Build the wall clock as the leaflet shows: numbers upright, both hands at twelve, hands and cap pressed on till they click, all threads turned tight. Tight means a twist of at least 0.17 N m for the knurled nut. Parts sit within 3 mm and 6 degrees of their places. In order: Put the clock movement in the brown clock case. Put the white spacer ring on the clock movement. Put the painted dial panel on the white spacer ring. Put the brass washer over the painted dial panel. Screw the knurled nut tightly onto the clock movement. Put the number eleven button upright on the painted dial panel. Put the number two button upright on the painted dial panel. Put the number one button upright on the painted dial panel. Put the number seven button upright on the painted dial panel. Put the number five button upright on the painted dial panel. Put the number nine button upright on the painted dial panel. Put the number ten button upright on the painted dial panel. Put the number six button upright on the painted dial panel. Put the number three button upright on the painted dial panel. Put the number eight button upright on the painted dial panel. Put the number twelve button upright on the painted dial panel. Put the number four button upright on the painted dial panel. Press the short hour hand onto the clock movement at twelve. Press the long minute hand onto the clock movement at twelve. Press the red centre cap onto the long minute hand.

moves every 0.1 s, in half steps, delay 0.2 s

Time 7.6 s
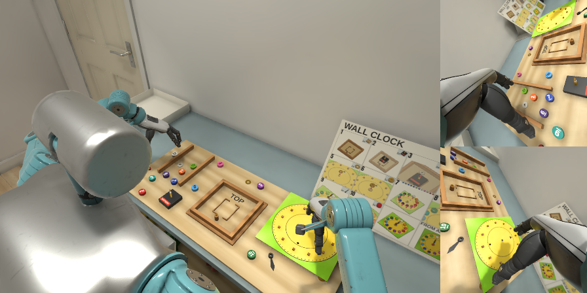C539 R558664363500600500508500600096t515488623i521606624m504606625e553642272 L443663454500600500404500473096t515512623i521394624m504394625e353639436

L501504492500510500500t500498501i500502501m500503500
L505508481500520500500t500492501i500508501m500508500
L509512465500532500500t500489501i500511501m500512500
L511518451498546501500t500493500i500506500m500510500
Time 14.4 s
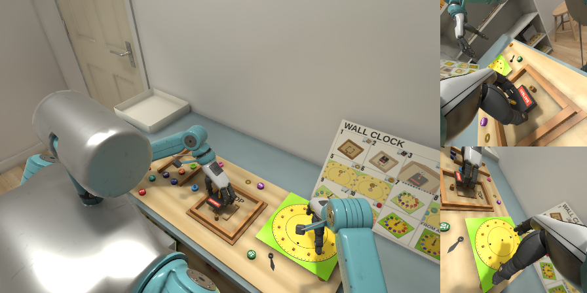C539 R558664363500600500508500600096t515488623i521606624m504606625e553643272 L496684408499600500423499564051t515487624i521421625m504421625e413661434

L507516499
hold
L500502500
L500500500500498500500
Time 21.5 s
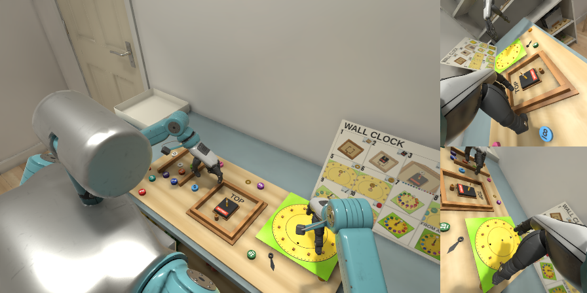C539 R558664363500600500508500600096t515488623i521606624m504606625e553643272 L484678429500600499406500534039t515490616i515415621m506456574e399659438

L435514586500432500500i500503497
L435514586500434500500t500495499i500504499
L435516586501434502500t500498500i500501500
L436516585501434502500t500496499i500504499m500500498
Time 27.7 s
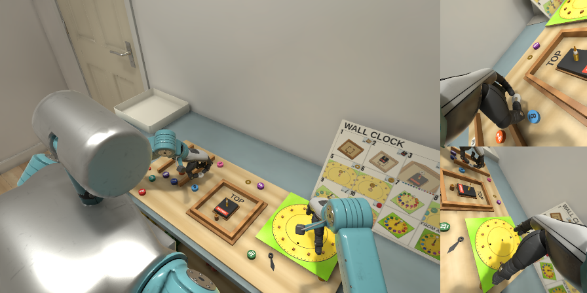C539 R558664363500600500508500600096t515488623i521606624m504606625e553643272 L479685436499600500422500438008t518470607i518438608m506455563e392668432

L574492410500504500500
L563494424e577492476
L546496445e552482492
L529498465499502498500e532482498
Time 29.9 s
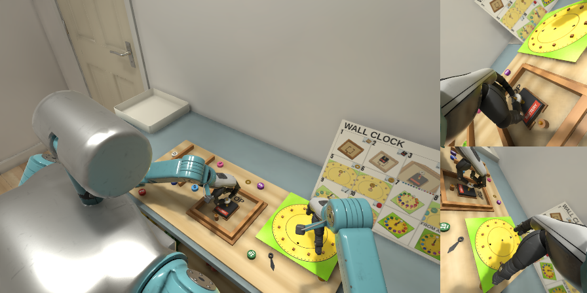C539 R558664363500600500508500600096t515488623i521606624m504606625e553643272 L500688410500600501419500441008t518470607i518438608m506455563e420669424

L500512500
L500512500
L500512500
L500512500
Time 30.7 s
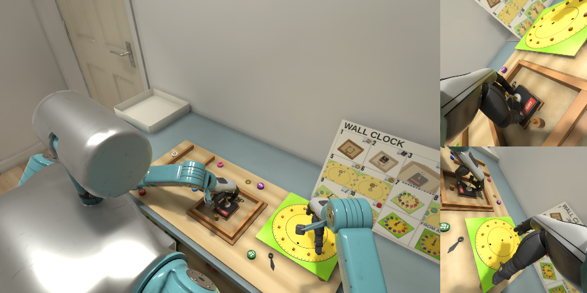C539 R558664363500600500508500600096t515488623i521606624m504606625e553643272 L500693410500600501419500441008t518470607i518438608m506455563e418671423

hold
hold
Rm500497500
Ri498500500m500480498
Ri496500500m500453483
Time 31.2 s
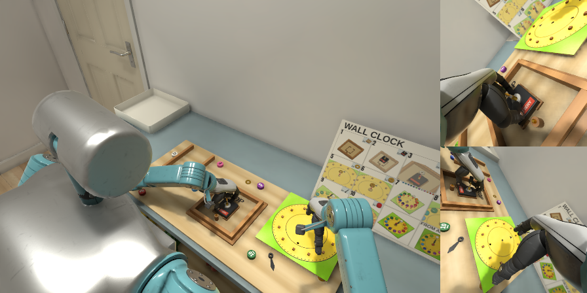C539 R558664363500600500508500600096t515488623i521606624m504606625e553643272 L500694410500600501419500441008t518470607i518438608m506455563e418672423

Ri495500500m502444459
Rm502461454
Ri498500500m502485467
hold
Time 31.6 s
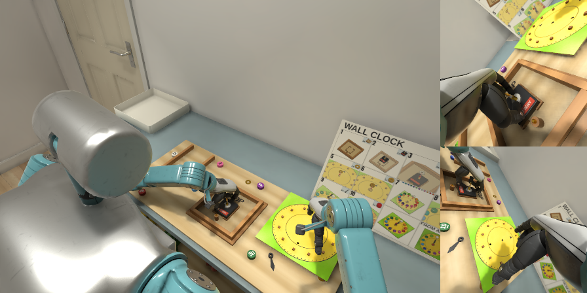C539 R558664363500600500508500600075t515488623i517605624m505551597e553643272 L500694410500600501419500441008t518470607i518438608m506455563e418672423

hold
R505502504500504500500t500501500i500499500 Lt499495498
R511506507500508500500t500506501i500493501 Lt500498499i501503498
R520510513500512500500t500511501i500489501 Lt500501500i500499500
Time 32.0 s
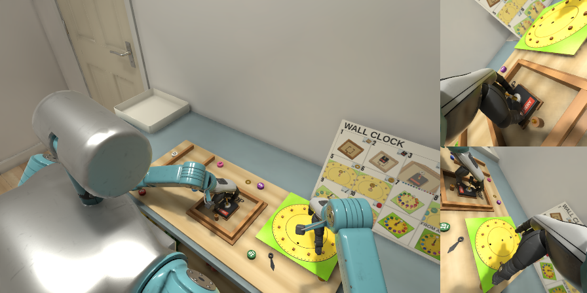C539 R558664363500600500508500600072t515488623i516605624m506544575e553643272 L500694410500600501419500441008t518470607i518438608m506455563e418672423

R526514518500518500500t500514500i499486497
R535520526502524499500t500513495i500486491 L500500500t500502500i500498500
R543524530500530497500t500512489i500486484 L500498500t500503500i500497500
R546528530500532497500t500512484i501489486 L500496500i499496500m500501503
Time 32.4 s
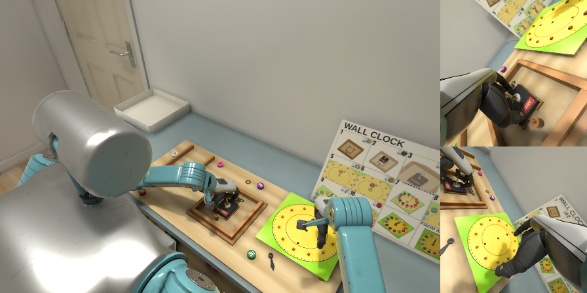C539 R563666366500600500519500598051t515501624i515590623m506544575e553644275 L500694410500600501419500441009t518471607i518437608m506455563e418672423

R544530531500532500500t500510487i501490492 L500494500m500500506
R543530530500530500500t501512492i501490497 L502488499m500500506
R542532528500530497500t501511497i501489500 L504482499500504500500m500500506
R542534528500530497500t502510499i501495500 L518476491500516500500t499500500m500501505
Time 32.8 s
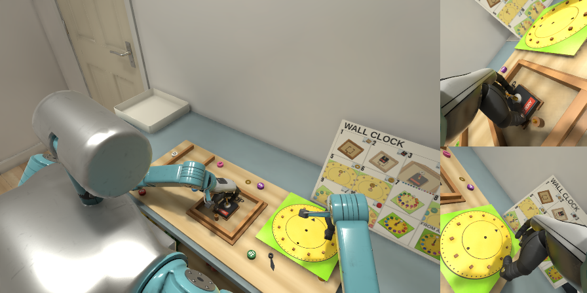C539 R573672372500600500541500591028t516516608i516574608m506544575e554649282 L500693410500600501419500441014t518473607i517433608m506456567e418671423

R538536526500528497500t501508500i501495500 L534476482500530500500m500501504
R530536520500522497500t500499499i501496498m500500499 L552478472500546500500
R523532513502514499500t499494500i500498500m500499500 L567482466499560498500
R512526509500508500500t500499500m500499500 L583486456499574498500
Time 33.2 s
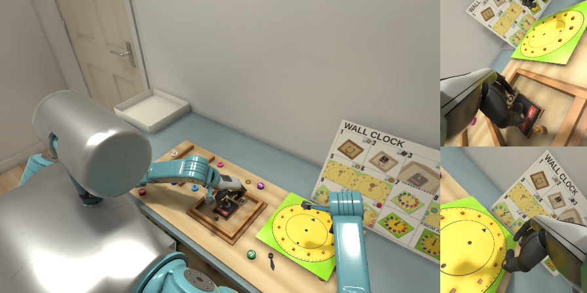C539 R581680378501600500559500581012t517528607i518566608m506544574e553653290 L505688407500600501411500454014t517474607i517433608m506457573e421669424

R504518505t500503500m500500501 L593490451499584498500
L598492447499590498500
R502502499t500502499i500497499m500501500 L597494445499588498500m500500501e584424475
Rt500507497i501492496m500500497 L586498454499576498500e582416469
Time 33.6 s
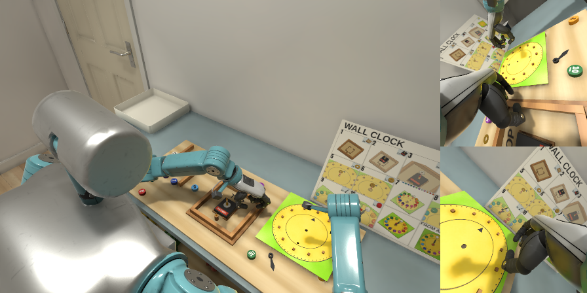C539 R583685380501600499563500578012t517527606i518565608m506543575e552656293 L523686398500600501400500509014t517474607i517433608m506457574e432661423

Rt500501500i500499499m500500499 L568498467499560498500e573426457
Ri499503501m500500501 L546500477498540497500e553446461
Ri499505502 L529498485499524496500e532464473
Rm500500501 L514500495500512497500e516482485
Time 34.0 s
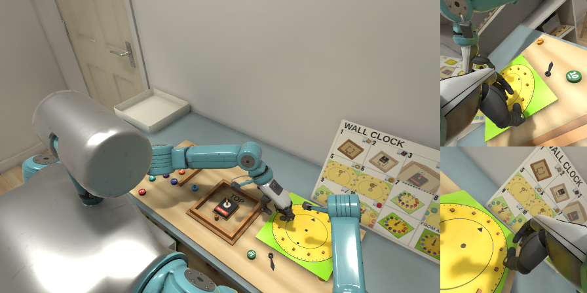C539 R584685380501600500563500578006t517531605i518561606m506543573e552656292 L540685389500600500418500557014t517473607i517432608m506457574e450645416

hold
L500500500
hold
hold
R501512502 L500512500
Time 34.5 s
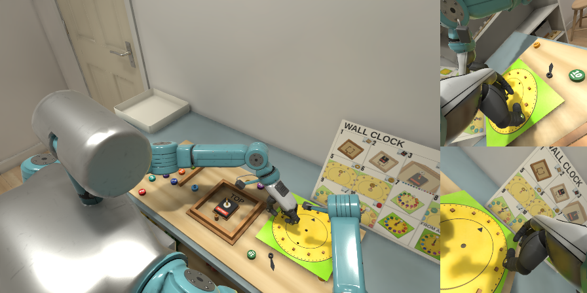C539 R584685380501600500563500578010t517529606i518565607m506543574e552656292 L542685387501600500422501563014t517474607i517432608m506457574e454640412

R501524504 L500524500e502504499
R502536506502498499500 L502536499e500504497
R502540503 L501540502e500504497
R501538502 L500538500e500506497
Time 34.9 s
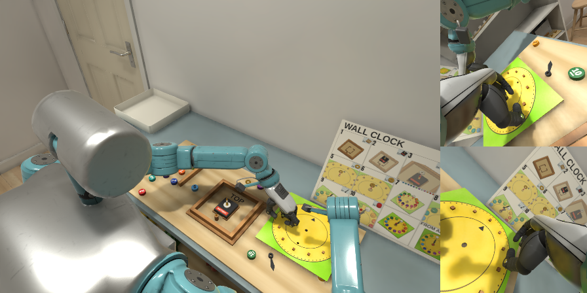C539 R584688380501600500563499578010t517529606i518565608m506543574e551657293 L543688387501600500422501563014t517474607i517432608m506457574e454641412

R498528501 L500528500e500504497
R498518501 L500518500e500500497
R500510500 L500510500
L500504500
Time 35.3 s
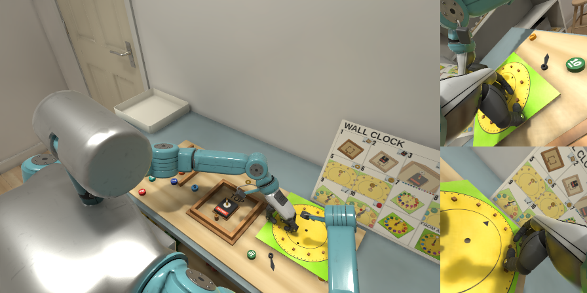C539 R584695381502600500562499578010t517529606i518565608m506543574e550659292 L543695387501600500422501563014t517474607i517432608m506457574e454642411

R500502500
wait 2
Rt501504500i501495500 Lt501495500i501506500
hold
Rt500504500 Li500506500
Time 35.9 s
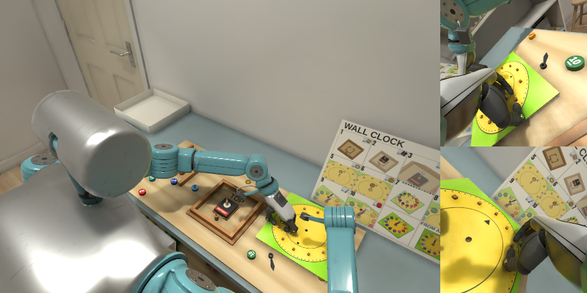C539 R584696381502600500562499578010t517529606i518565608m506543574e549660292 L543696387501600500422501563014t517474607i517432608m506457574e454642411

Ri500495500 Li501506500
Rt500502500i500495500 Lt500499500i501506500
Rt500502500i500495500 Lt500498500i501506500
Rt500503500i500495500 Lt499497500i500506500
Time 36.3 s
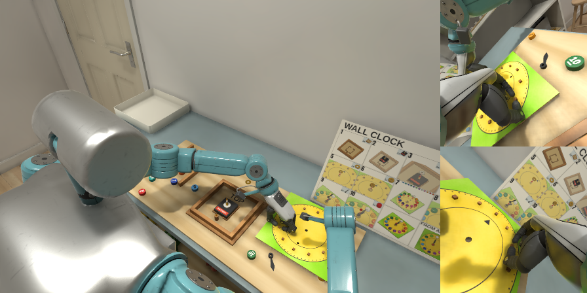C539 R584696381502600500562499578003t518533606i518559608m506543574e549660292 L543696387501600500422501563005t518469607i518439608m506457574e454642411

Rt500503500i501495500 Lt500496499i501506499
Rt500503500i500501500 Lt500496499
Rt500501499i500498499 Lt500496500i500501499
R502502499t500502498i500496498m500500498 L500502500t500499499i500503498m500500499
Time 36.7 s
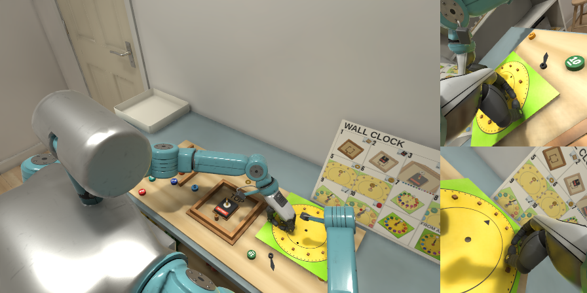C539 R584696381502600500562499578000t518536606i519554608m506543574e549660292 L543696387501600500422501563000t518466607i519446609m506457574e454642411

Rt500502498i501495498m500500497 Lt501496497i501507496m500500497
R500504500t501503499 Lt501498498i501505497
Rt501504498m500500497 Lt500497498i501506497m500500497
R500502500t500505498i501495497 Lt500496498m500500497
Rt500506498i501494497m500500498 L498504501t500495498i501506497
hold
Rt500507497i501493496m500500498 L498502501t501494497i502507496m500499498
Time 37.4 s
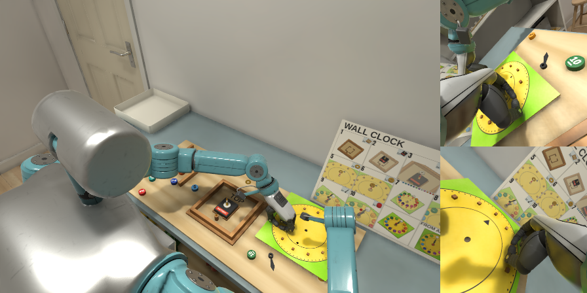C539 R584696381502600500562499578000t518536606i519553608m506543570e549660292 L543696387501600500422501563000t518465606i519447608m506457570e455642410

hold
Rt501508496i502492495m500501498 Lt501493497i501509495
hold
Rt501509496i501491495m500500498 L500502500t500492496i499510494m500500498
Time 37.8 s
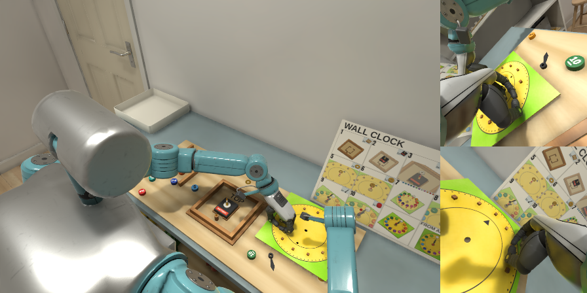C539 R584696381502600500562499578000t518536606i519553608m507544568e549660292 L543696387501600500422501563000t518465606i521447608m506456568e454642411

Rt500510495i499491494
Lt500490495i499510493m500500498
R500500500t501511494i499490494m500501499 L500500500
R502494499 L500494500t501489495i500511492m500500499
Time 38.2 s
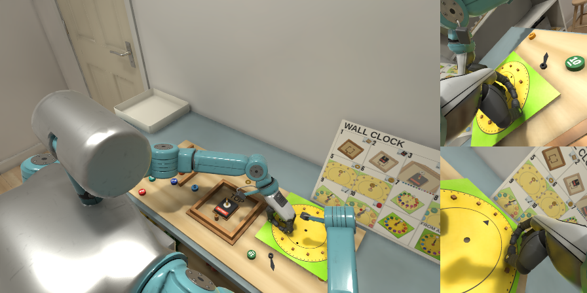C539 R584696381502600501563499578000t518536606i520553608m507544566e549660292 L543696387501600500422501563000t518465606i521448609m506456566e454642410

R499484498t502513493i502489493m500501498 L498482501e498482514
R492472503t502514492i502488492 L492470503t502488494i501512492m500500498e494474522
R477466510 L477464510t502488493i501513491e482478539
R456462519 L458462517500500500500
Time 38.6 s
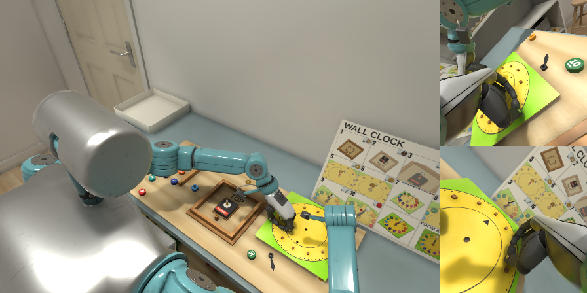C539 R584694381502600500563499578000t518535607i520553608m507545564e550659292 L542694387501600500422501563000t517465606i520448609m506456565e454640412

R435462527 L435462527
R416460535498502501500 L416458535
R402462540 L401460539
R398464541 L398464541500502503500
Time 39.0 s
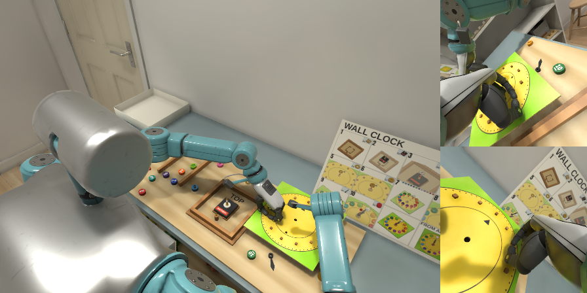C539 R573686385502600500563499578000t518535607i519553608m507545564e550659295 L532686392502600500422501562000t517465606i520448609m506456563e447637423

R398470541 L396468542
R398474541501502502500 L396472542
R396478542 L395478544
R395484541 L395484544
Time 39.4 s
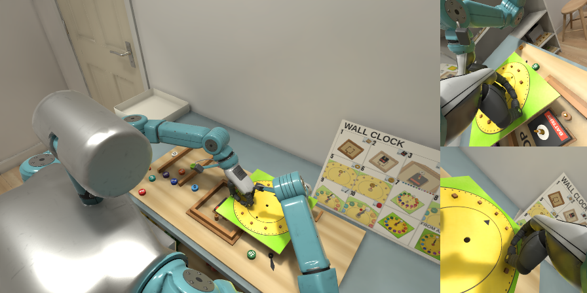C539 R551679394501600500563499577000t518535607i519553608m507545564e548661307 L510679400501600501422501563000t517465606i520448609m506456563e427634439

R404494539498500501500e469504572 L402492540498502501500
R417504534e470504559 L417502534
R438512525t502515491m500500499e473508541 L438512525500502503500
R461518515 L461520515
